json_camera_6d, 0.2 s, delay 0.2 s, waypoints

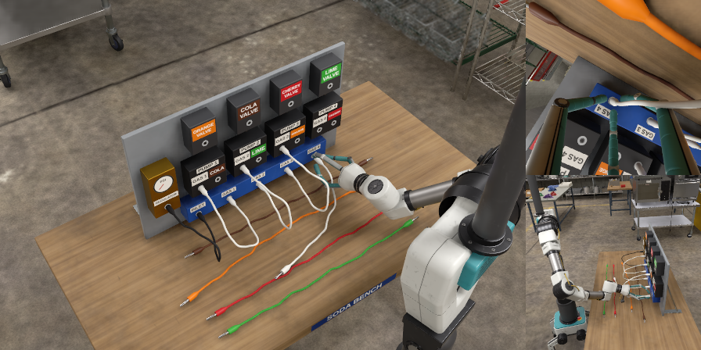R 177 -47 1995, -52 -34 78, -83 41 -38, 27, tips 0 -20 200, 17 12 200, -16 10 199. Base. Camera 1492, -1 -69 -73
{"arm": {"position": [0.177, -0.047, 1.995], "rotation": [0.193, 0.847, 0.495, -0.830, 0.410, -0.378], "gripper": 0.027, "thumb": [0.000, -0.020, 0.200], "index": [0.017, 0.012, 0.200], "middle": [-0.016, 0.010, 0.199]}, "base": [0.000, 0.000, 0.000]}

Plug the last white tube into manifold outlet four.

{"arm": {"position": [0.186, -0.034, 1.989], "rotation": [0.193, 0.847, 0.495, -0.830, 0.411, -0.378], "gripper": 0.025, "thumb": [0.000, -0.020, 0.199], "index": [0.016, 0.009, 0.199], "middle": [-0.017, 0.010, 0.199]}, "base": [0.000, 0.000, 0.000]}
